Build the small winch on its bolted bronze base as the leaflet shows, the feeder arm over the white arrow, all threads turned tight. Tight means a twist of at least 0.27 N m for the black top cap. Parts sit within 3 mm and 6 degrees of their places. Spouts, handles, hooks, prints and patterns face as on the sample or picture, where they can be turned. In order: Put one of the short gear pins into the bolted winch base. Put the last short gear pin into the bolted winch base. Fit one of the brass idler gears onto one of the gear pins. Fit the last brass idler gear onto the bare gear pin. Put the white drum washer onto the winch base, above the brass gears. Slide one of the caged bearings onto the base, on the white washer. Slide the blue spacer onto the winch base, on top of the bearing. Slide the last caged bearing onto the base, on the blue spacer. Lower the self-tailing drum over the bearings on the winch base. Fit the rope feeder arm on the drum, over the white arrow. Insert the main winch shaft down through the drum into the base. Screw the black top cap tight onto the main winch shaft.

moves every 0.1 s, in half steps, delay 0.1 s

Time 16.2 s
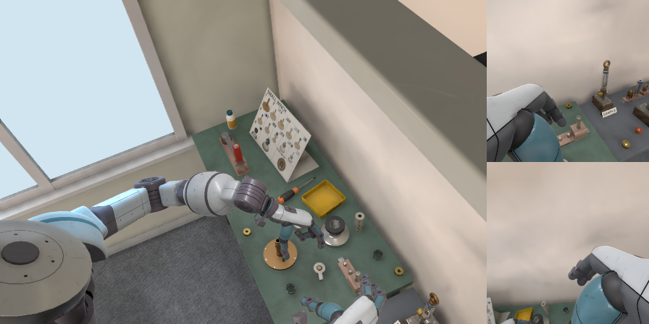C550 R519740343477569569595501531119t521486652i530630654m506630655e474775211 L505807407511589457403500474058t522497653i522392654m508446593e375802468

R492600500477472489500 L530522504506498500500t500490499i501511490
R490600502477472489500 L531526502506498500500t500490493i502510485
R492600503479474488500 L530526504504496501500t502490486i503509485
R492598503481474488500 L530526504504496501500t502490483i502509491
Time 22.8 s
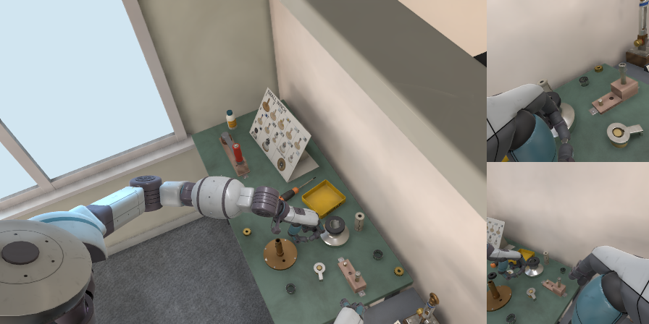C550 R515782342471588537578499563119t521486652i530630654m506630655e468781208 L504845439505598480403501476000t524456633i528431635m509444579e361798474

L406506537499512501500e406452540
L410512516497508500500e413456530
L429524487500504500500
L453538466
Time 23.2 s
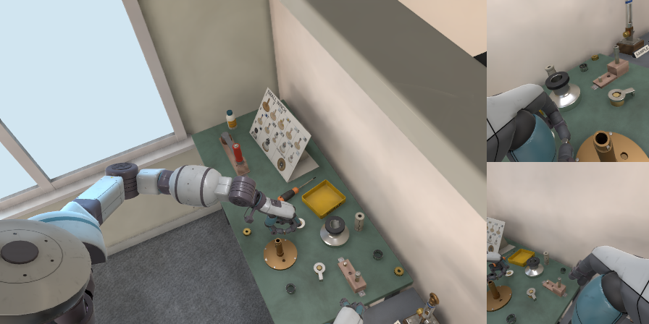C550 R515782342471588537578499563119t521486652i530630654m506630655e468781208 L484847445504598479401501484000t524456633i528431635m509444579e343790480

L478546465
L494542480499500501500
L500526492
L500508497
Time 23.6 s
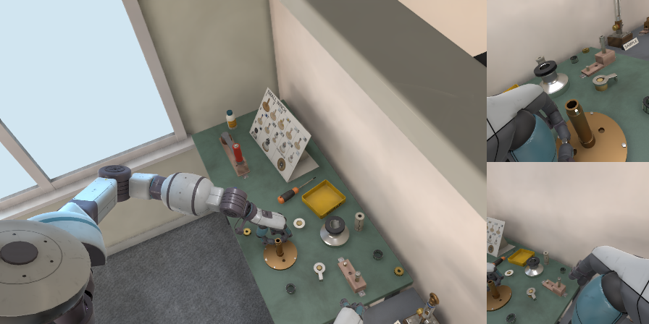C550 R515782342471588537578499563119t521486652i530630654m506630655e468781208 L480855439504598479401500484000t524456633i528431635m509444579e341794478

hold
hold
L499504499498500493500
L500506500498500487500
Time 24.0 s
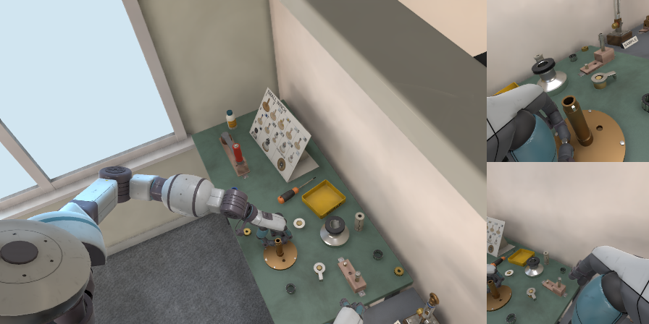C550 R515782342471588537578499563119t521486652i530630654m506630655e468781208 L480856439504598479401501484000t524456633i528431635m509444579e340794477

L497508500500500486500
L499504501500500486500
L497508500
L500512500
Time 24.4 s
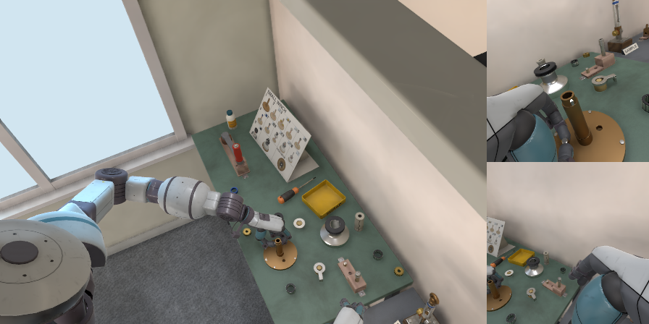C550 R515782342471588537578499563119t521486652i530630654m506630655e468781208 L480857439514597478402510484000t524456633i528431635m509444579e336795476

L501514499
L500514500
L500508500
hold
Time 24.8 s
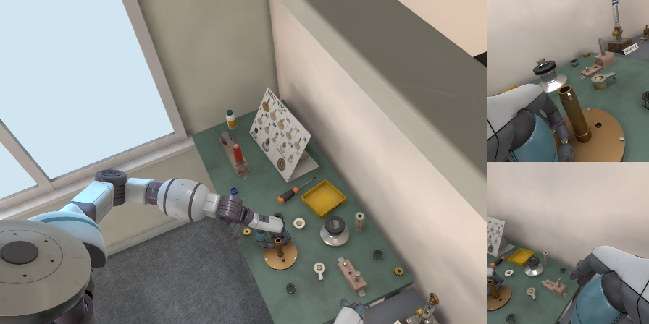C550 R515782342471588537578499563119t521486652i530630654m506630655e468781208 L480859439514597478402511484000t524456633i528431635m509444579e336796476

hold
hold
Lt501498499i500503498
Lt500499500i500501500
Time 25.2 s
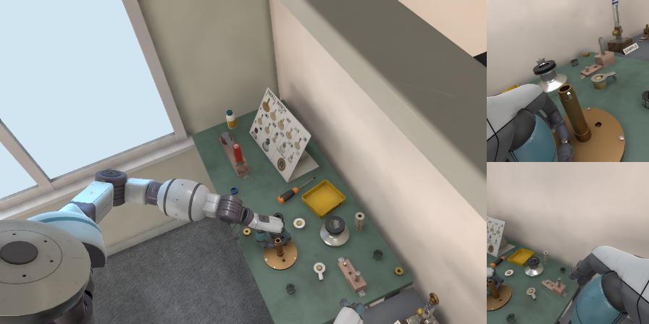C550 R515782342471588537578499563119t521486652i530630654m506630655e468781208 L480859439514597478402510484000t524456632i528431635m509444579e336796476

R500500500 L500502500t500501500i500499500
hold
Lt500501500
Lt500502500i500499499
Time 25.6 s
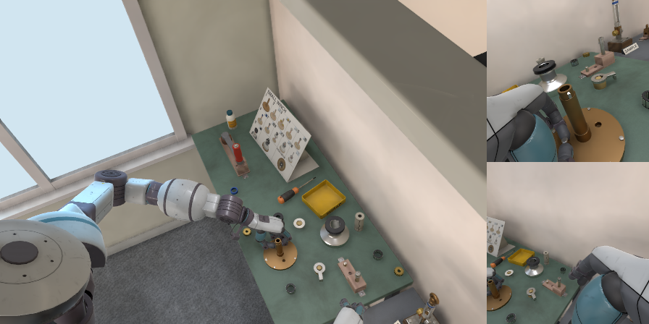C550 R515782342471588537578499563119t521486652i530630654m506630655e468781208 L480859439514597478402510484000t524457632i527429636m509444579e336796476

Lt500504501i500497500
Lt500509501i499491500m500501504
Lt500511502i499491500m500500507
Lt500511502i499494500m500500507
